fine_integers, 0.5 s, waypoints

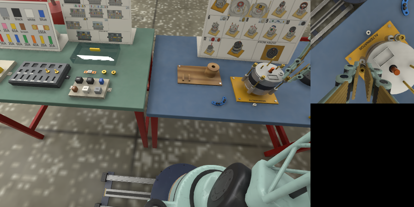R 526 -367 976, 0 0 -100, 75 66 0, 12. Base. Camera 49 214 1443, 53 3 -85, 7 -100 0
52624,-36740,97624,-12893,-28610,22,1213,0,0,0

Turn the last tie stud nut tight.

52615,-36722,97666,-16603,-26628,16,842,-12,-37,-1
